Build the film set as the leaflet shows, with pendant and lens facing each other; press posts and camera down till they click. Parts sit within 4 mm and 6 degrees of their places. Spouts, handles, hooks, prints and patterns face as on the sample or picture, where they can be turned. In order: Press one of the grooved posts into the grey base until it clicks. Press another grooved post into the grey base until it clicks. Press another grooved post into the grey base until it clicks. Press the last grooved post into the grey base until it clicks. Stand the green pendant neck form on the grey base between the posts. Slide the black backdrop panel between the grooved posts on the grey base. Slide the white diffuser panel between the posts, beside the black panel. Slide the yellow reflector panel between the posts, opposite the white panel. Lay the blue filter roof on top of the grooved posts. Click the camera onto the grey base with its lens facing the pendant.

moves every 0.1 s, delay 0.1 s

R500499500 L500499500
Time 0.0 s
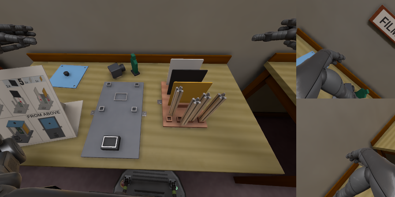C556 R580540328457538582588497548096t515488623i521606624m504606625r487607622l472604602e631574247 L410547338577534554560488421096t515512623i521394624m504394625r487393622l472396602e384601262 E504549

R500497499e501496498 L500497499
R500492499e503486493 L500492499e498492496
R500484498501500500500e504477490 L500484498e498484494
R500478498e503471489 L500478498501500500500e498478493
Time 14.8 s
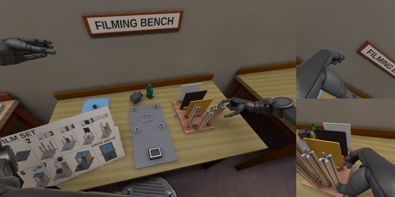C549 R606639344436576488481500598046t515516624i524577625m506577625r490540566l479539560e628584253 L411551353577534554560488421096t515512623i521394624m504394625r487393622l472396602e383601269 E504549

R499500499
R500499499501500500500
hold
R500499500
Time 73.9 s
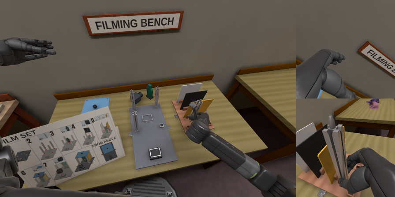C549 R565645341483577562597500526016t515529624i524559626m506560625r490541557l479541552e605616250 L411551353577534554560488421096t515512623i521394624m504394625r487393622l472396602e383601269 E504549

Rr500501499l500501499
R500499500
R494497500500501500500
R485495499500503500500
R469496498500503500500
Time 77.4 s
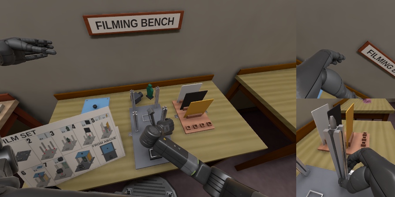C549 R522655337490577563599500515016t515529624i524559626m506560625r490542556l478542551e564631258 L412551353577534554560488421096t515512623i521394624m504394625r487393622l472396602e384601269 E504549

hold
hold
Rt503513497r500501500
hold
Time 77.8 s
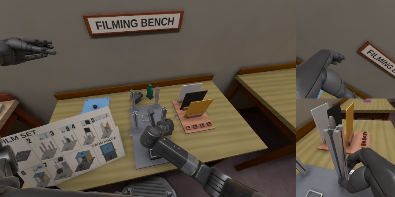C549 R522655337490577563599500515016t515529624i524559626m506560625r490542556l478542551e564631258 L412551353577534554560488421096t515512623i521394624m504394625r487393622l472396602e384601269 E504549

R501500499t504521493i498488496m500491496
R501503499t504532487i497483493m500486493l500500501
R500505500t504533486
R500505500i496482493m499485493l501500500
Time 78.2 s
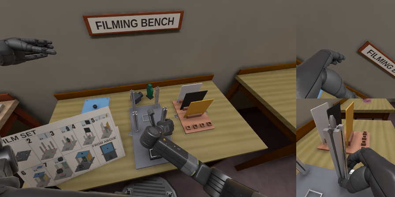C549 R522656337490577564599500515015t516530624i524559626m507560625r490543556l478542551e564631258 L412551353577534554560488421096t515512623i521394624m504394625r487393622l472396602e384601269 E504549

R501507499l500500499
R501509499i496481492
R501512499
R501514499
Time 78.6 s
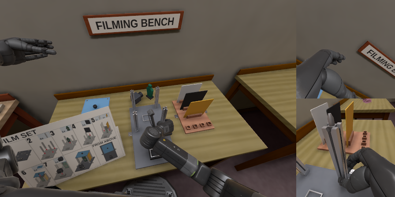C549 R522657338490576565599500515014t517531624i523560626m506560625r490543556l478542551e564631258 L412551353577534554560488421096t515512623i521394624m504394625r487393622l472396602e384601269 E504549

R501516499t502532487i497482493
R501499501499500500500
R501499501498500500500
hold
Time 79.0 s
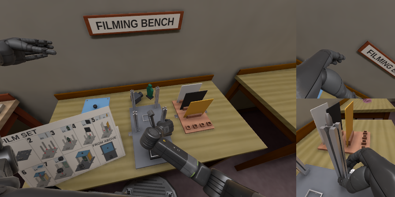C549 R522656338490575565599500515014t517530624i523560626m506560625r490543556l478542551e564631258 L412551353577534554560488421096t515512623i521394624m504394625r487393622l472396602e384601269 E504549

hold
R501501500
hold
R501500499499500500500
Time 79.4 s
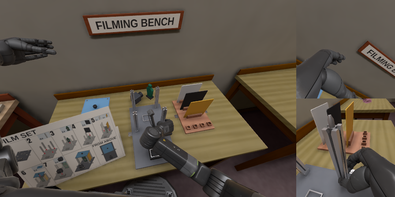C549 R522656338490576564599500515014t515530624i522559626m506559625r490543556l478542551e564631258 L412551353577534554560488421096t515512623i521394624m504394625r487393622l472396602e384601269 E504549

R501498499
R501497499499500501500
hold
hold
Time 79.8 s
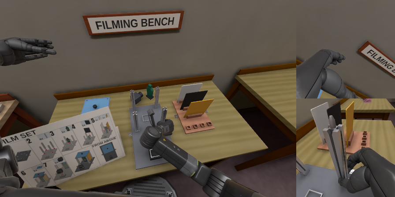C549 R522656337490577563599501515014t515530624i522559626m506559625r490543556l478542551e564631257 L412551353577534554560488421096t515512623i521394624m504394625r487393622l472396602e384601268 E504549

R501498499500500500500t504529489i499485494m499488494
R501499500t502512497i500494498m500495498
Rt500499500i500501500m500501500
hold
Rt500499500i499502500m500502500
R501498499t500499500i499502500m500502500
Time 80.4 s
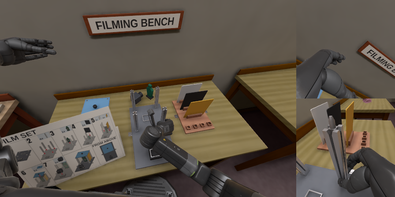C549 R522656338490577563599500515019t515527625i523561626m506561625r490543556l478542551e564631258 L412551353577534554560488421096t515512623i521394624m504394625r487393622l472396602e384601269 E504549

R502491493t500497500i499505500m500505500
R504483487t500492499i500510500m500510500r500498504l500499501
R511471484500499500500i501510499r500499504l501498505e512499498
R519462486500498500500t500496500r500498507l501498504e519497501
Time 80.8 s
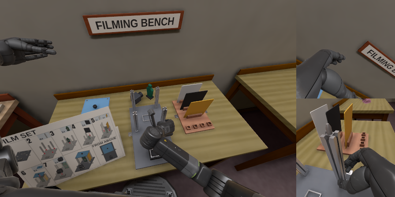C549 R523653335490577563599501515026t515524625i522566626m506566625r490542557l478542551e565631256 L412551353577534554560488421096t515512623i521394624m504394625r487393622l472396602e384601269 E504549

R526455491501498500500i501502500l501498506e518497499
R529453498501498500500t500501500i501500500r500499505e507501492
R531453503501498500500r500500502l500500504e503501495
R530452506501497500500t500501500r500500502l500500502e501499502
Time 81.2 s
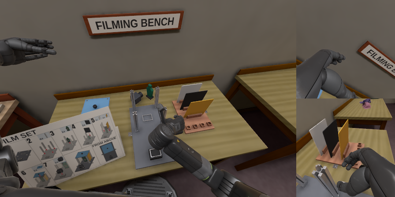C549 R533633331488576564598501518036t515521624i523572625m506572625r490540564l479539558e571631255 L412551353577534554560488421096t515512623i521394624m504394625r487393622l472396602e384601269 E504549

R530452508501497500500e501497510
R529454508501497500500e500495514
R525462505501498500500e496497511
R518472502501499500500e490500506
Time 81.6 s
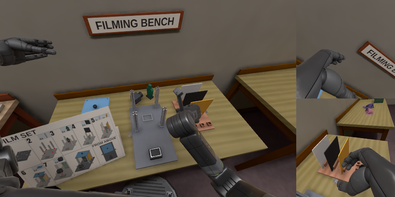C549 R544615334485576564597501522036t515521624i523572625m506572625r490540566l478539559e572630258 L412551353577534554560488421096t515512623i521394624m504394625r487393622l472396602e384601269 E504549

R510485500e491501502
Re496501500
hold
hold
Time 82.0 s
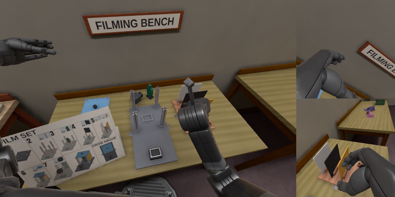C549 R549608334484575564597501523036t515521624i523572625m506572625r490540566l478539559e569630260 L412551353577534554560488421096t515512623i521394624m504394625r487393622l472396602e384601269 E504549

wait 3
R501500500
hold
hold
B501503503
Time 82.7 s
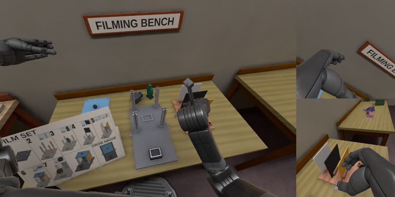C549 R549608334484575564597500523036t515521624i523572625m506572625r490540566l478539559e569630259 L412551353577534554560488421096t515512623i521394624m504394625r487393622l472396602e384601269 E504549

B504512511
B507525523
B510538535
B512548544
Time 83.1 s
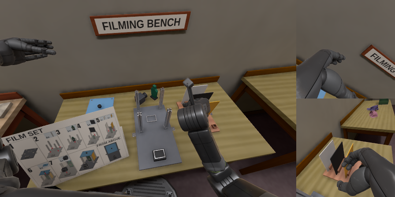C549 R548608334484575564597501523036t515521624i523572625m506572625r490540566l478539559e568630259 L411550353577534554560489421096t515512623i521394624m504394625r487393622l472396602e383601270 E504549

B514553549
B514553549
B513550546
B510543540
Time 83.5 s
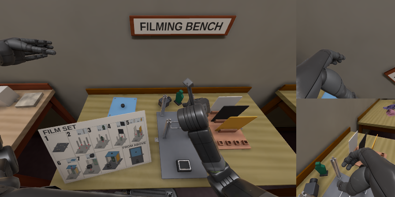C550 R549608334485575564597500523036t515521624i523572625m506572625r490540566l478539559e573630256 L412552353577534554560488421096t515512623i521394624m504394625r487393622l472396602e388601269 E504549

B508532531
B505520520
hold
hold
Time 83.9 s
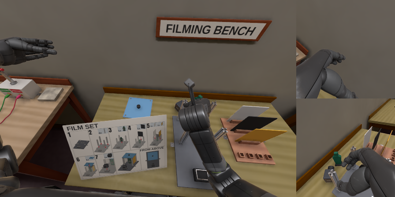C550 R550608334485575564597500523036t515521624i523572625m506572625r490540566l478539559e572630258 L413551353577534554560488421096t515512623i521394624m504394625r487393622l472396602e386601268 E504549

hold
hold
hold
hold
